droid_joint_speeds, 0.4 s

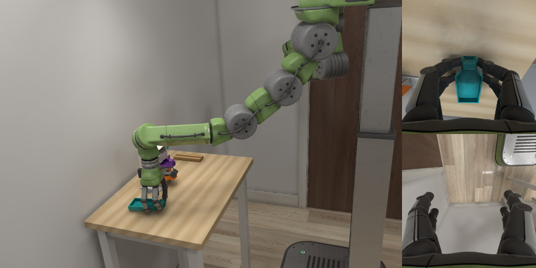R joints 61 -25 87 45 129 135 -22, 271 -545 927, 0 0 -100, 0 100 0, 126, tips 18 -74 147, 18 74 147, -18 74 147, -18 -74 147. L joints 27 35 8 51 142 115 32, 565 448 821, 0 0 -100, -13 99 0, 21, tips 18 19 144, 18 -18 144, -18 -32 146, -18 33 146. Torso joints 741. Camera -48 1380 1502, 38 -85 -37, -92 -38 -9

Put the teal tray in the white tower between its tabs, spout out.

[0.00, 0.00, 0.00, 0.00, 0.00, 0.00, 0.00, 0.00, 0.000, 0.000, 0.000, 0.000, 0.000, 0.000, 0.000, 0.000, 0.000, 0.000, 0.000, 0.000, -0.04, -0.57, 0.56, 0.53, -0.52, 0.84, -0.55, 0.95, 0.000, 0.000, 0.000, 0.000, 0.000, 0.000, 0.000, 0.000, 0.000, 0.000, 0.000, 0.000, 0.000]
